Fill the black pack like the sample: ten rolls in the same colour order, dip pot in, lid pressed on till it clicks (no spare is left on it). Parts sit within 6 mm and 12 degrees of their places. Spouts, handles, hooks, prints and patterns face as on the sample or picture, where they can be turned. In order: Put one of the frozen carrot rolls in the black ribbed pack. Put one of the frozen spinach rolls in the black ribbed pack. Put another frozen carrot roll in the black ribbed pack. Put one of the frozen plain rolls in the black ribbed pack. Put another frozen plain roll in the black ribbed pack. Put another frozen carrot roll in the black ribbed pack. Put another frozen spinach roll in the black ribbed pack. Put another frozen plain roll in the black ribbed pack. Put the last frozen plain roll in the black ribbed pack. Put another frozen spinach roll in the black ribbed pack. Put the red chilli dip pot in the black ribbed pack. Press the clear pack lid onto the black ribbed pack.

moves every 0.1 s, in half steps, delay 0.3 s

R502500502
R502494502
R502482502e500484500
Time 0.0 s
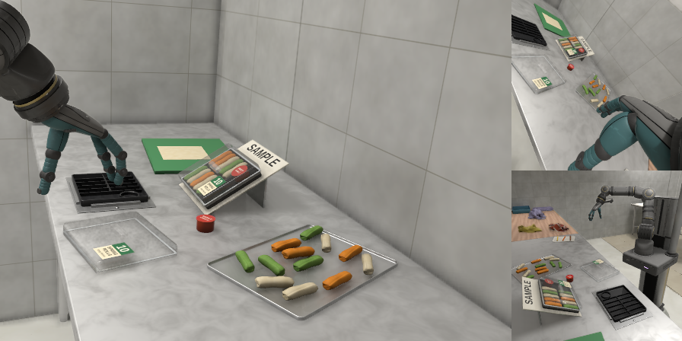C518 R449561419500600500574500568081t513490603i518589604m503590605e355521414

R502464500e500466500
R502448500e500450500
R502436500e502442502
R500434502e500442502
R500436502e500442502
R500442502e500444500
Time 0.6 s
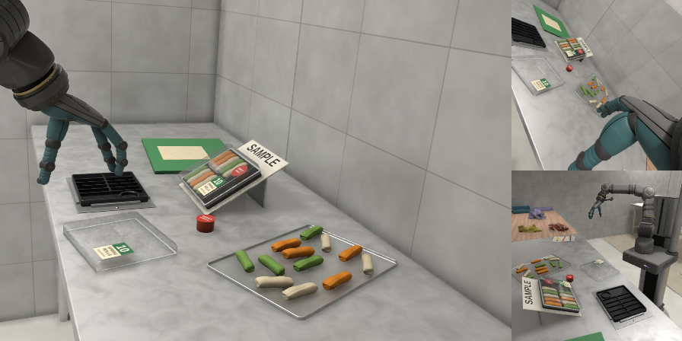C518 R449556419500600500574500568081t513490603i518589604m503590605e355517414

R502446502e500444500
R502446502e500444500
R502450502e500444498
R502460500e498448498
R502476500e498464498
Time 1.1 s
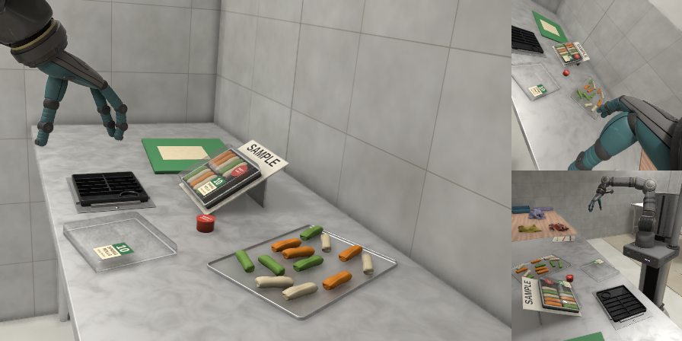C518 R449543419500600500574500568081t513490603i518589604m503590605e355503415

Re500482498
hold
R502498502
hold
hold
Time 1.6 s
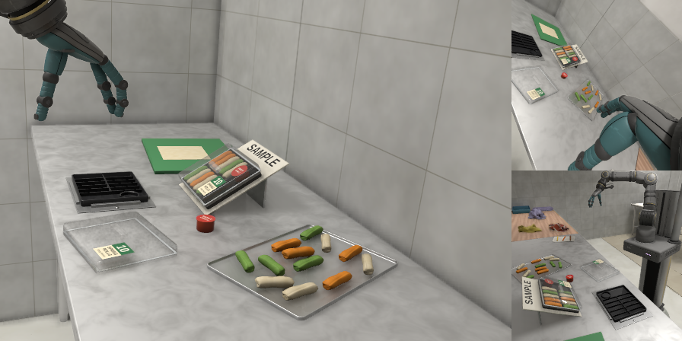C518 R449537419500600500574500568081t513490603i518589604m503590605e355497414

B501499499
B507496494
B517490486
B528482476
B538474467
B547468459
B553465454
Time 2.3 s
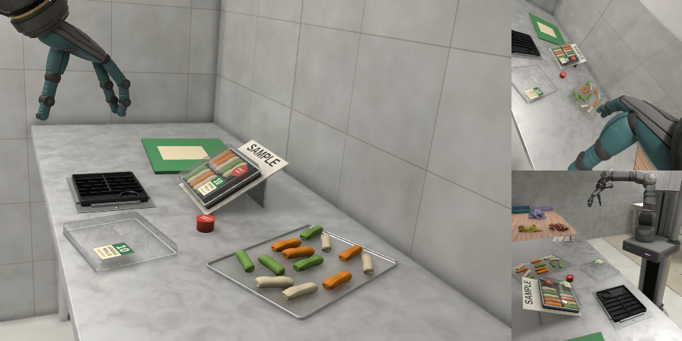C518 R452536418500600500575500566081t513490603i518589604m503590605e361497415

B556463452
B556462452
B553463453
B549467457
B542472463
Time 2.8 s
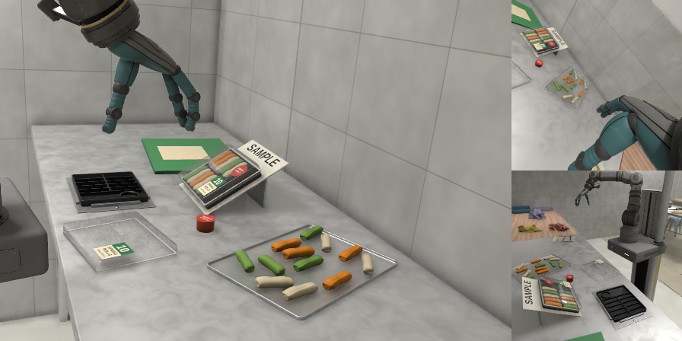C518 R476537408500600500583500555081t513490603i518589604m503590605e383497417

B533479471
B521486481
B510494491
hold
hold
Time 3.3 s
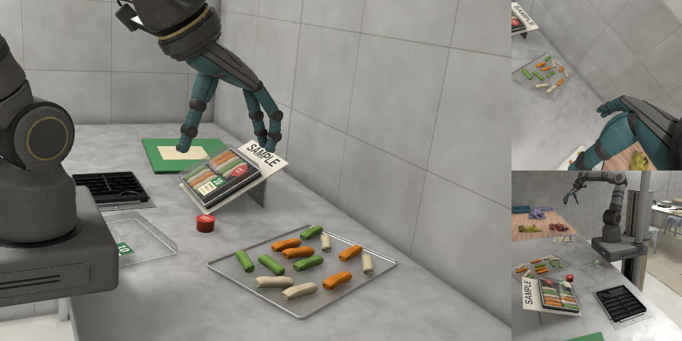C518 R498537393500600500590500543081t513490603i518589604m503590605e407497416

hold
hold
R512512516500504500500t500502501i500498501m500498500
R523526534500508500500t500507501i500493501m500492500
R539548561500514500500t500511501i500489501m500488500
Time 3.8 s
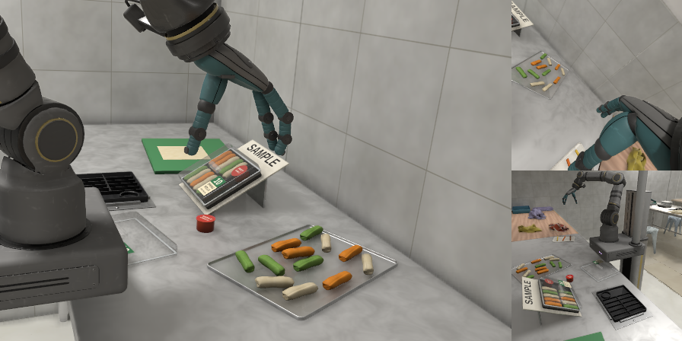C518 R500537391500600500591500541081t513490603i518589604m503590605e409497416

R550564579500520500500t500512500i500488500m500488500
R558576593500528498500t500512500i500489500m500488500
R564580599500534498500t500512500i500489500m500488500
R564582603500538496500t500514500i500488500m500488500
R566584603500542496500t500508500i500492500
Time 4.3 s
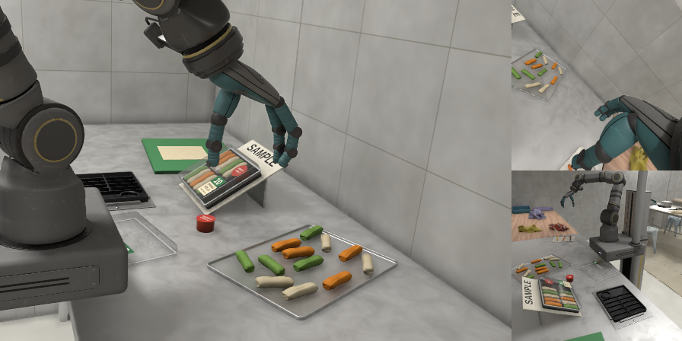C518 R504543399500600500593500536065t513500605i518577606m503578605e410495419

R566584603500544496500t500505500i500499500m500499500
R566584603500546496500t500499500i500498500m500498500
R564584601500548496500t500501500i500499500
R562582601500548496500t500503499i500496499
R560580599502546496500t500504500i500497500m500497500
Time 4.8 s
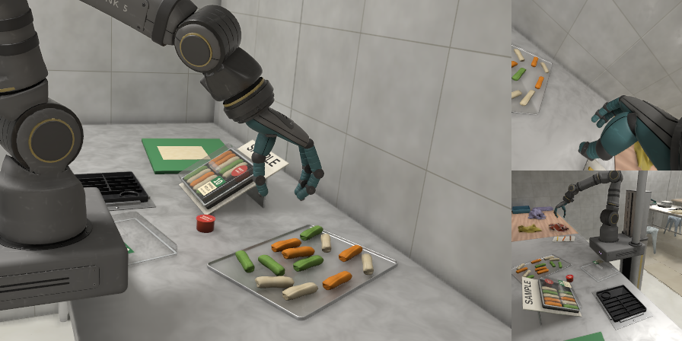C518 R518560421502600499600498507037t513515605i518564606m503565605e421488434

R558578597502544496500t500503500i500497500m500499500
R560578597502544496500t500501500i500499500m500498500
R562578599502546496500t500503500i500498500m500498500e596534602
R566580601500546494500t499500500i500501500m500499500e595550620
R566580601500548494500t500499500i500501500
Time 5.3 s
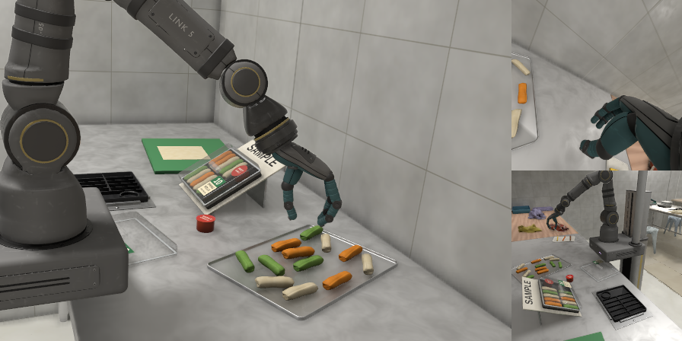C518 R529575439503600498597497478030t513518604i518560605m504561605e435488446

R566582601498544494500t500499500i500501500
R564586599498542496500
R562590597498538496500
R558594593500534498500
R546590577500526498500
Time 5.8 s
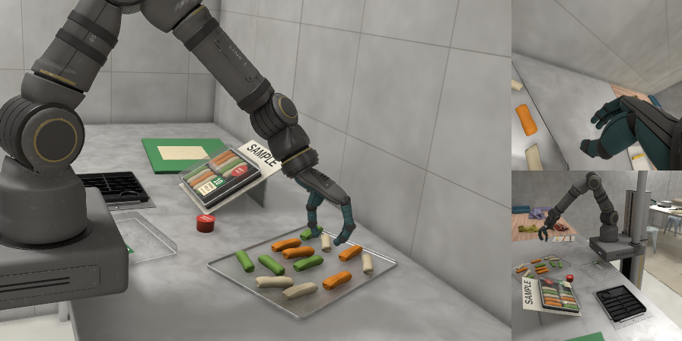C518 R541591459504600497586495449029t513519604i518560605m504560605e453498468

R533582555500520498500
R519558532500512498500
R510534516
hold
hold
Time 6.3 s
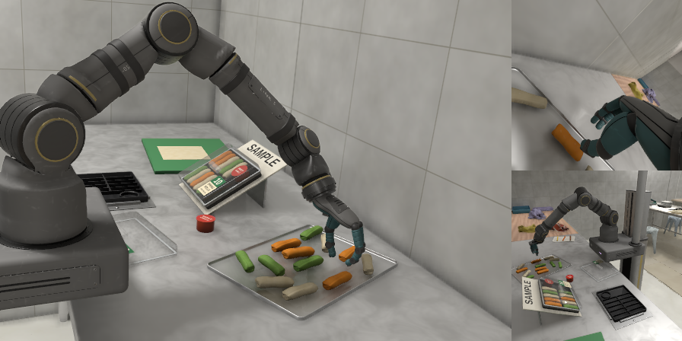C518 R552609476505600495572493431029t513519604i518560605m504560605e467517483

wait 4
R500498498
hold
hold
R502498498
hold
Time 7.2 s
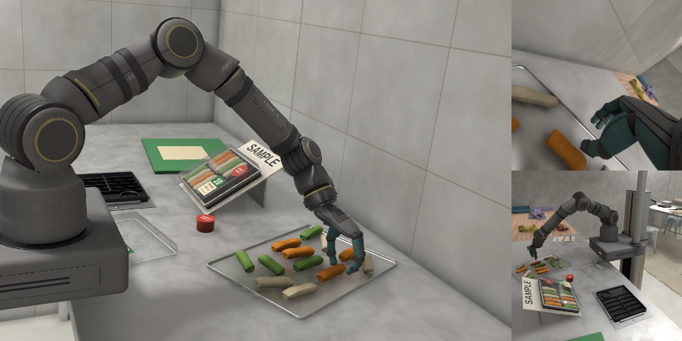C518 R553614478505600495570493429029t513519604i518560605m504560605e468522485

hold
R498500502
R494500514
R489502526
R485502536
R485504538
R489502528
hold
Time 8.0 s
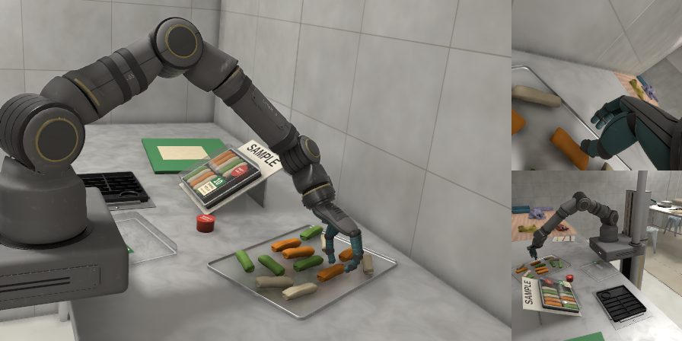C518 R552614481505600495570493429029t513519604i518560605m504560605e468522485

hold
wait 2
R500504498
R498510498
R498518498
R498524498
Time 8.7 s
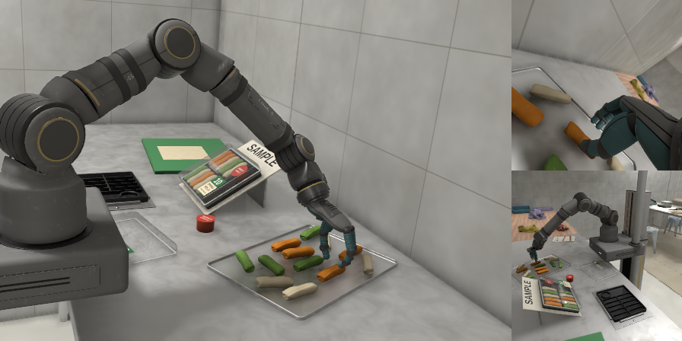C518 R550614485505600495570493429029t513519604i518560605m504560605e466522487

R500526498
R500526498
R500518500
hold
hold
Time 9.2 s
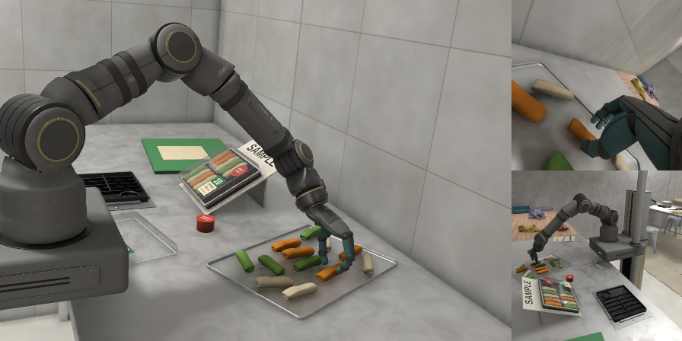C518 R550618485505600495570493429029t513519604i518560605m504560605e467524488

hold
hold
Rt500505500i500495500m500495500
hold
Ri500495500m500495500
Rt500504500i500495500m500495500
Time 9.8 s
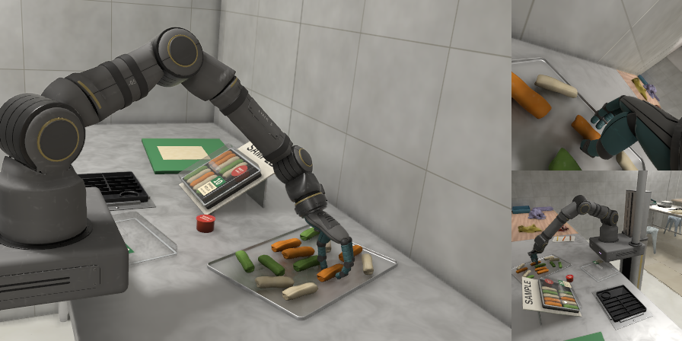C518 R550620485505600495570493429029t513519604i518560605m504560605e467526489

Rt500504500i500495500m500495500
Rt500499500i500495500m500497500
Rt500503499i500498499m500499499
Rt500504499
R500488498t500507499i500498499m500498499
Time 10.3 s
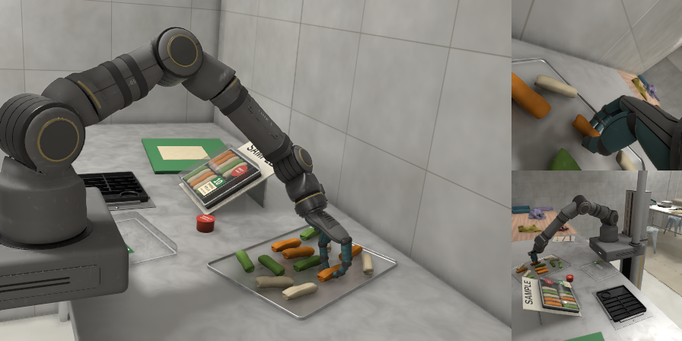C518 R550620485505600495570493429017t513523605i518553606m504553606e467526489

R498466500
R488438510500492500500
R471412525500482500500
R449406547500470500500
R425416564500462500500
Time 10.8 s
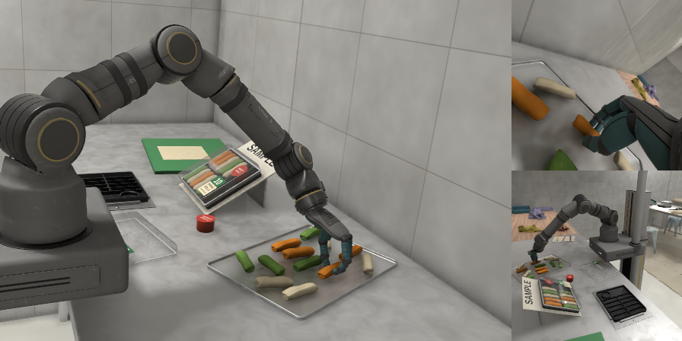C518 R550617485505600495570493429016t513525605i518553605m503553605e467525488

R408438578500456502500
R402458584500452502500
R402476586500450502500
R406488582500448500500e436460489
R410494578500448500500e444468487
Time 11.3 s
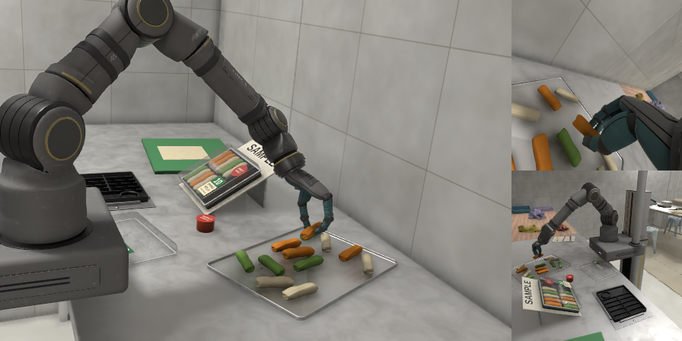C518 R537601496506600496584493447015t513525605i518552605m503552605e454510486

R414498576500450500500
R416500572500450500500
R419500570500450500500
R421500568500450502500
R423500566500448502500
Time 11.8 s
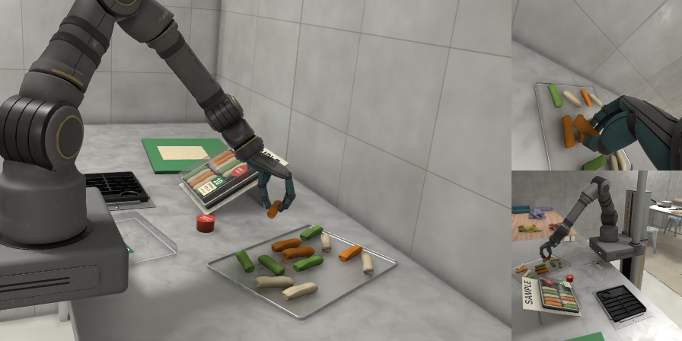C518 R519599512508600498598492480015t513525605i518552605m503552605e441502484

R427500564500448502500
R429500565500448500500
R429500563500450500500
R429500563502450500500
R429498561502450500500
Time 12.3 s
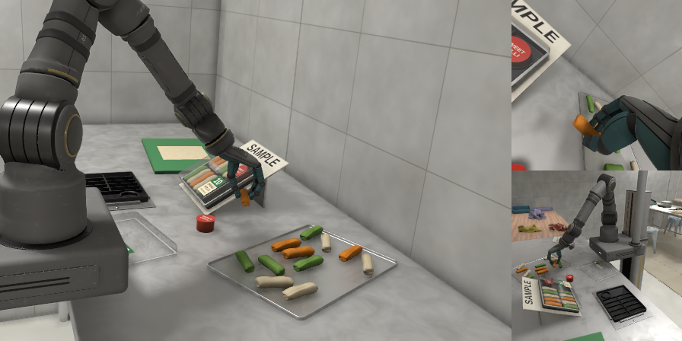C518 R503599526508600501599492515015t513525605i518552605m503552605e433499482

R429498561500450500500
R431498561500448500500e476500501
R431500561500448502500
R431500561500448502500
R431500563500450502500
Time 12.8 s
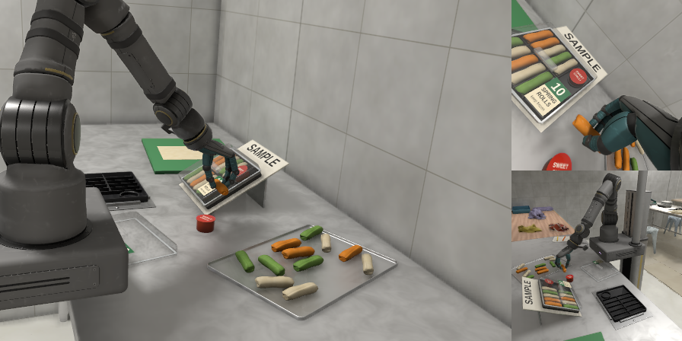C518 R488599538507600504587492548015t513525605i518552605m503552605e425498482

R431496563502450500500
R431496565502448500500
R431496565502448500500
R429496565502448500500
R429496567502448500500
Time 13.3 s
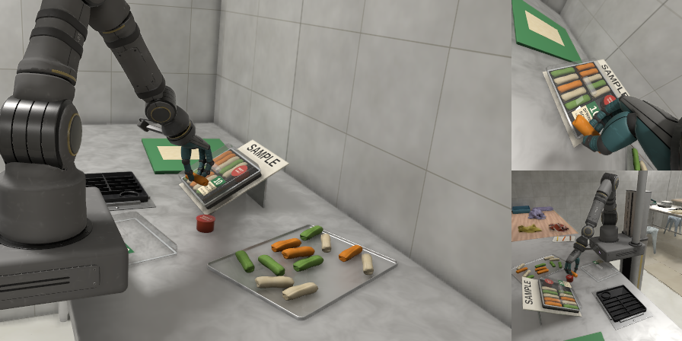C518 R473600551505600505565493575015t513525605i518552605m503552605e428497481

R427496566502448500500
R425498566500450500500
R423498568500450500500
R420498570500450502500
R418498574502448502500
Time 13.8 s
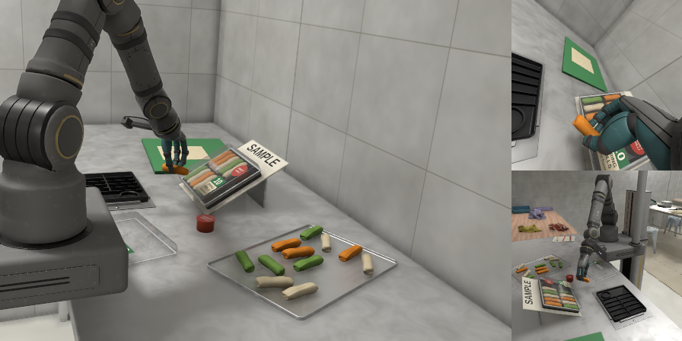C518 R457599565503600508531492595015t513525605i518552605m503552605e437499482

R416500576502448502500
R410502580502448502500
R406506584502450500500e479552558
R400514588502450500500
R402526586502454500500
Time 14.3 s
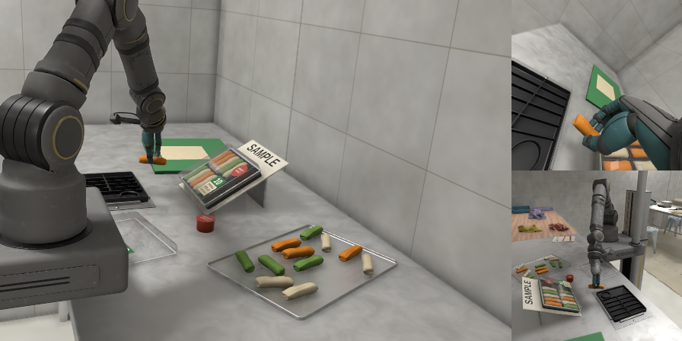C518 R442599579500600508500492600015t513525605i518552605m503552605e440504488

R408538580502458500500
R429550563500466500500
R453554543500474500500
R476546521500484500500
R490528510502492502500
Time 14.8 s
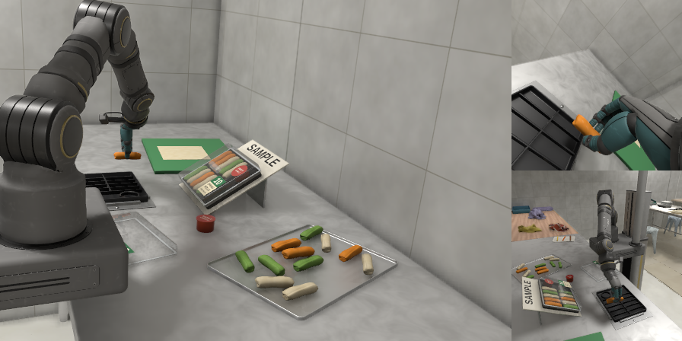C518 R423604596497600508468492594015t513525605i518552605m503552605e434516500

R498512502
hold
hold
hold
R498512498
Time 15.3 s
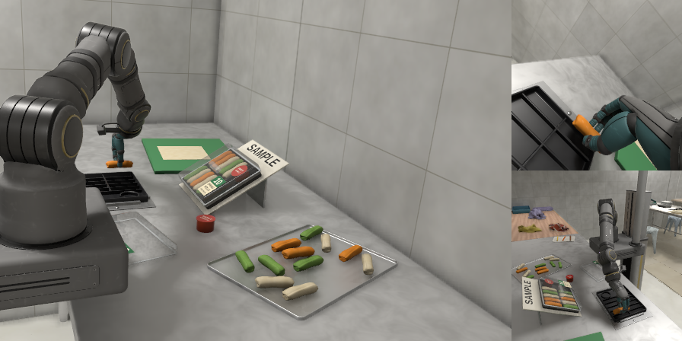C518 R418611600496600508459492591015t513525605i518552605m503552605e433527506

R494526498
R492538498
R496536498
R498524498
hold
hold
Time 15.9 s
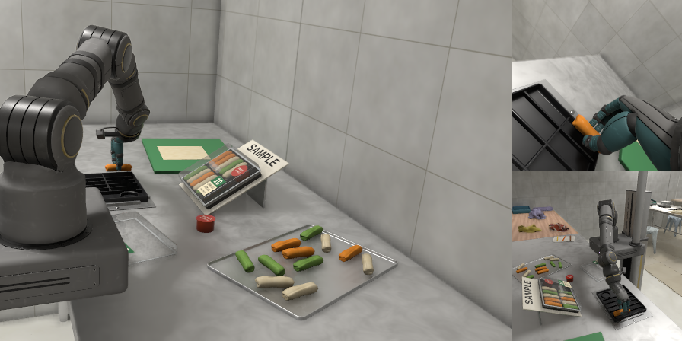C518 R417615600496600508459491591015t513525605i518552605m503552605e433529507

hold
hold
R502500498t500497500i500501500m500501500
Rt500496501
Rt500496501
Rt500496500i500501500m500502500
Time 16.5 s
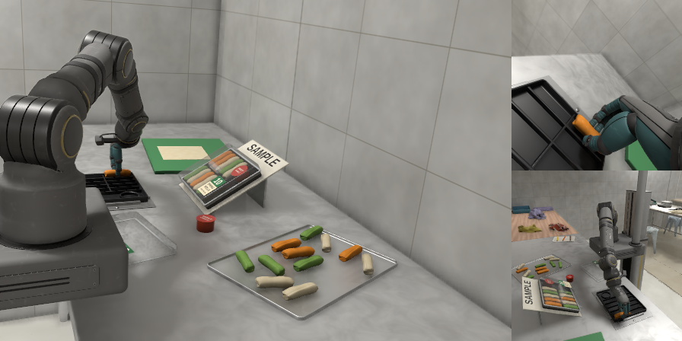C518 R416618600496600508459491591015t513525605i518552605m504552605e434531507

Rt500498500
hold
Rt500498500
Rm500500501
Rm500499500
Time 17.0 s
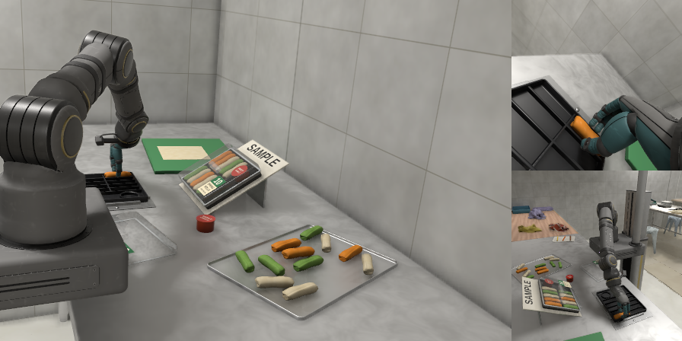C518 R417618600496600508459491591021t512520605i518554605m504553604e434531507

Rt500498500
Rm500499500
hold
Rt500499499
Rt500499500
R502488498t500499500
R502464498m500501501
R508432496500502500500
R518398492500508500500m500501500
R540380487500514500500i500499500
R564376479500520500500
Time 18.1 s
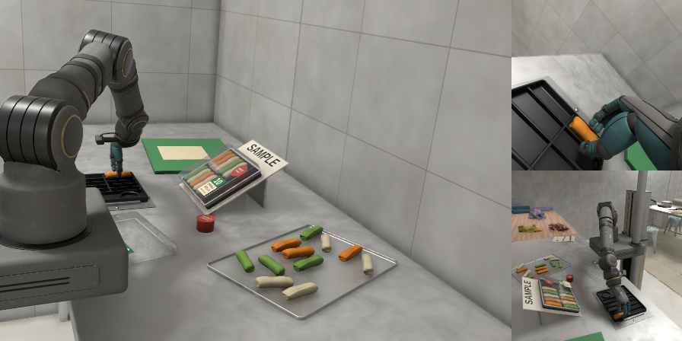C518 R417617600496600508459491591025t512516605i518554605m504553605e433530507

R591390470500524500500
R613412460498526500500
R627438453498530500500
R637462445498532500500
R637480439500532500500
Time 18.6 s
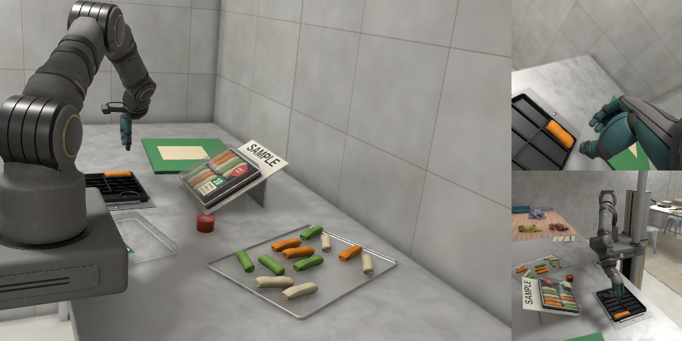C518 R425595597497600508468491594025t512516605i518553605m504553605e431515500

R637490433500534500500
R636496425500536500500e537470457
R630498419498538500500e533470455
R626500409498538500500
R618500402498538500500
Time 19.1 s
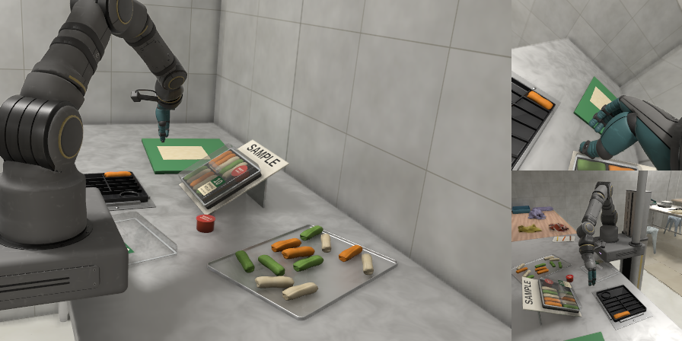C518 R451587587499600508489491599025t512516605i518553605m504553605e437506491

R612500394500540500500
R606498388500540500500
R601498382498540500500
R593498376498540500500
R585500372498540500500
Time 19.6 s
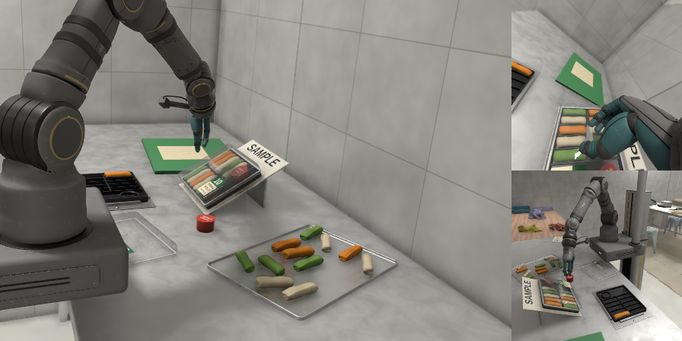C518 R476587570501600508515492599025t512516605i518553605m504553605e443500481

R579500368498540500500
R575500364498540500500
R571502361498538500500
R565504359500538500500
R561508359500536500500
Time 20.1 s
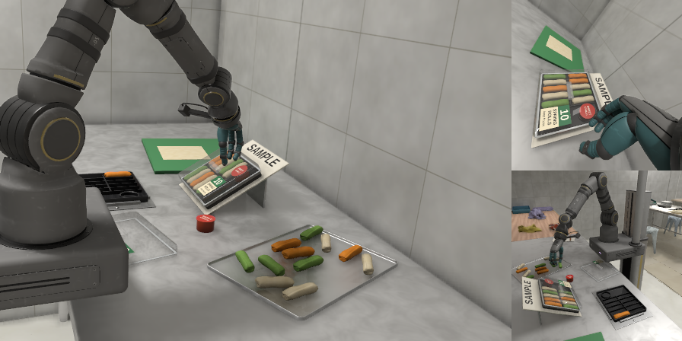C518 R495587546503600507542492591025t512516605i518553605m504553605e444495470

R557516359500534500500
R555526359498534500500e511494460
R553542363498532500500e523502472
R549558369498530500500
R542580387500526500500
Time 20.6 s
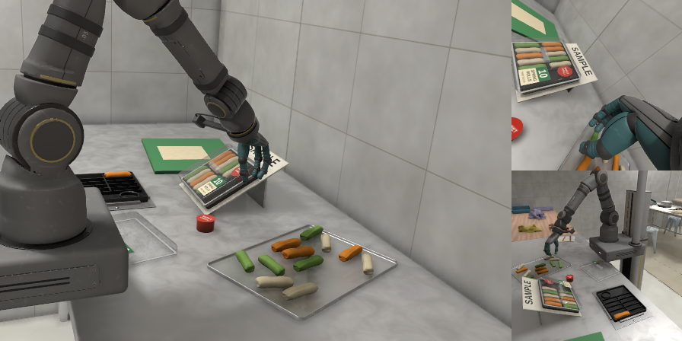C518 R509587518505600506563492577025t512516605i518553605m504553605e443491460

R534602407500524500500
R525608433498520500500
R517600458498516500500
R510572478498512498500
R504542490
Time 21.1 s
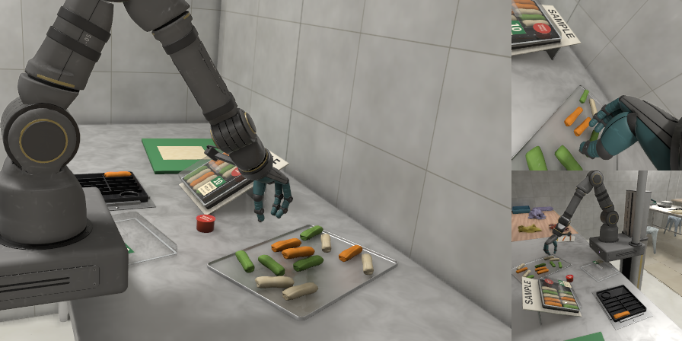C518 R518600494505600506578493563025t512516605i518553605m504554605e451494458

hold
hold
hold
hold
R500504500t501503499i500507500m500507500
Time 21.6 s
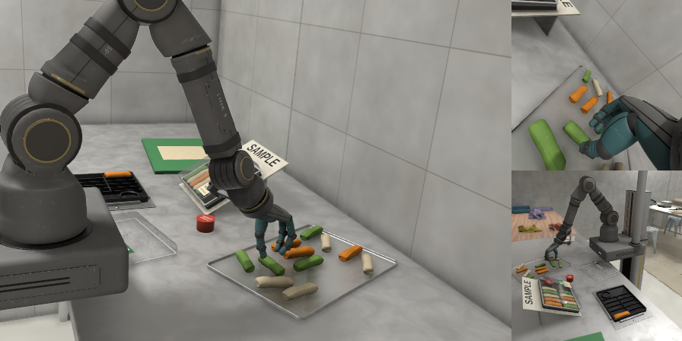C518 R520614488506600504582493556025t512516605i518553605m504554605e460501465

R500510502
R500518502
R500524502500498500500
R502526500
R502526500
hold
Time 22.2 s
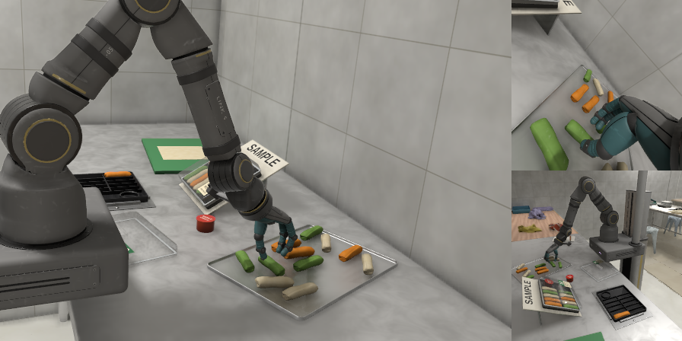C518 R520616488506600504582493556028t513519604i518560605m503560605e461502466

R500510500
hold
hold
hold
hold
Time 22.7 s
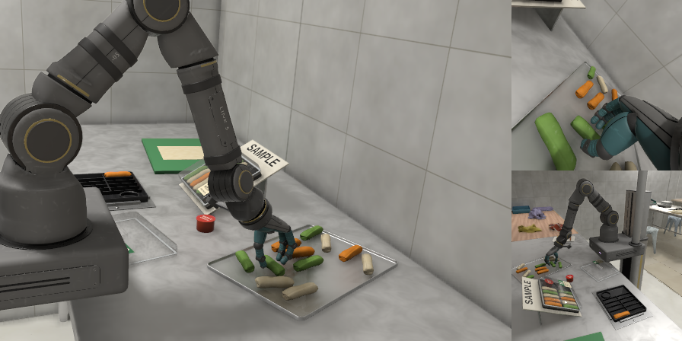C518 R520620488506600504582493557029t513519604i518560605m503560605e464504468

hold
hold
R500500500
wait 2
Rt500502500i500498500m500498500
Rt500504500i500495500m500495500
hold
Rt500503500i500495500m500495500
Rt500503500i500495500m500495500
Ri500495500m500495500
Rt500498500i500501500m500497500
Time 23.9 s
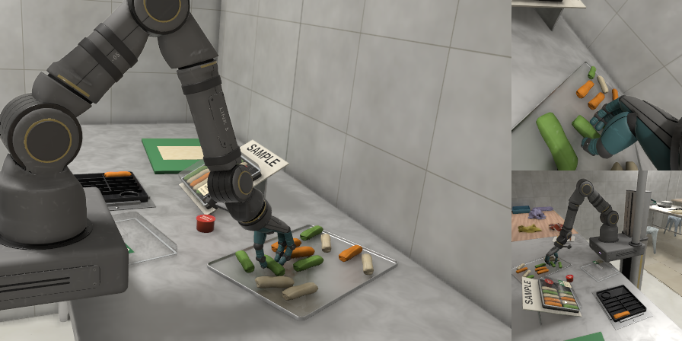C518 R520620489506600504582493557022t513522604i518556605m503557605e464504468

Rt500503499i500498499m500500499
R500496500
R498478500t500505499i500497499
R492456506500498500500m500499500
R471434525500492500500
